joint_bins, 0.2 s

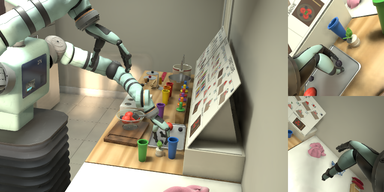R joints 112 85 -67 99 -120 107 -173, 480 -290 463, 0 0 -100, 100 0 0, 81, tips 13 -10 103, 18 89 104, 3 90 105. L joints 60 42 -65 86 58 -66 70, 582 131 19, 0 0 -100, -98 21 0, 15, tips 12 -20 105, 13 -59 106, 6 -36 62. Torso joints 284. Base. Camera 717 -1072 697, -17 92 -36, 98 19 3

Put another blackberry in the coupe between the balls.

128 128 128 128 128 128 128 255 128 128 128 128 128 128 128 128 128 128 129 128 128 128 128 128 26 128 124 128 128 133 128 128 128 128 128 128 128 128
